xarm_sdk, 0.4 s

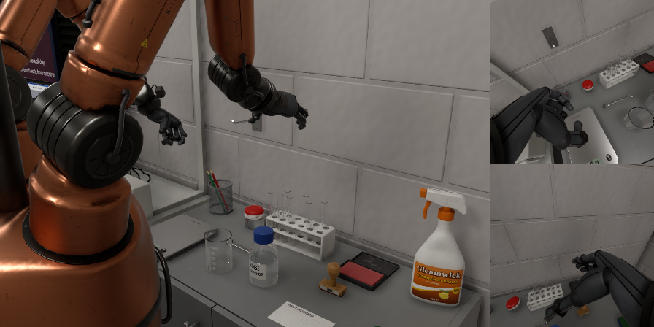R 480 -122 428, 46 59 -66, 80 -61 1, 81, tips 13 -10 103, 18 89 104, 3 90 105, -11 90 102. L 493 238 292, -15 -45 -88, -96 -16 24, 14, tips 14 -20 90, 15 -56 91, 5 -36 62, -9 -34 56. Camera -248 -720 655, 69 65 -33, 68 -73 -1
right.set_servo_cartesian([479.6, -121.8, 427.8, 179.1, -48.4, 53.4])
right.set_gripper_position(850)
right.move_thumb(12.5, -10.3, 103.3)
right.move_index(17.8, 89.0, 104.3)
right.move_middle(3.3, 89.6, 105.3)
right.move_ring(-10.6, 89.9, 102.2)
left.set_servo_cartesian([492.6, 238.0, 291.8, 164.6, -23.8, -74.1])
left.set_gripper_position(143)
left.move_thumb(13.9, -20.3, 90.1)
left.move_index(14.6, -56.3, 91.1)
left.move_middle(4.7, -36.4, 62.3)
left.move_ring(-8.6, -33.8, 55.5)

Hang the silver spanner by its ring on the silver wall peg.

right.set_servo_cartesian([479.4, -121.6, 427.9, 179.1, -48.4, 53.5])
left.set_servo_cartesian([527.3, 169.8, 221.5, 159.9, -19.2, -83.7])
left.set_gripper_position(138)
left.move_thumb(13.9, -21.3, 90.1)
left.move_index(13.6, -57.3, 91.1)
left.move_middle(4.7, -36.6, 62.3)
left.move_ring(-7.6, -33.8, 55.5)
